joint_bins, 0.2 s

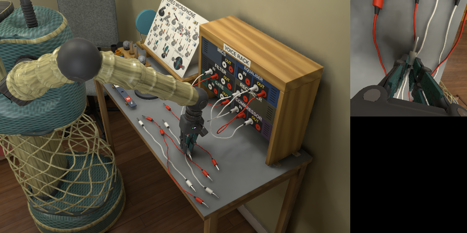R joints 130 28 30 105 -54 -60 105, 705 -226 831, -15 -8 -98, -87 -47 17, 13. Torso joints 529. Camera 834 -1209 1827, -13 75 -65, 99 15 -3

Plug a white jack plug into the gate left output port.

140 134 133 136 127 119 116 1 128
